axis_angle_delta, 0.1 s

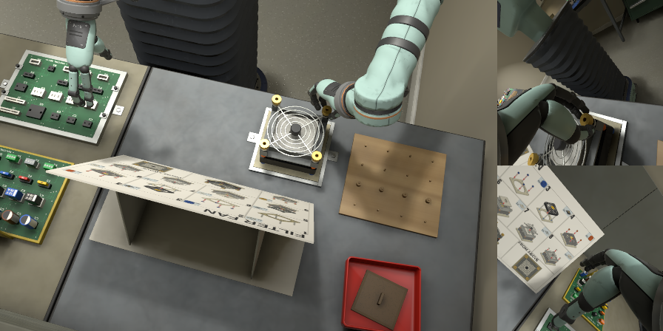R 463 15 244, 0 0 -100, 100 0 0, 81, tips 13 -10 103, 18 89 104, 3 90 105. L 336 414 97, 0 0 -100, 58 81 0, 18, tips 13 -23 104, 20 -53 105, 6 -54 104. Base. Camera 841 386 933, -38 -10 -92, -25 97 0

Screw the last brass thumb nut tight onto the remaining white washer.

right position: -0.1 0.1 0.0; rotation: -0.19 -0.98 -0.10 0.1
left position: -0.1 0.1 0.0; rotation: 0.00 -0.01 1.00 29.3; gripper: 2.0; thumb: 0.0 0.0 0.0; index: 0.0 -0.1 0.0; middle: 0.0 -0.1 0.0
base: 0.0 0.0 0.0
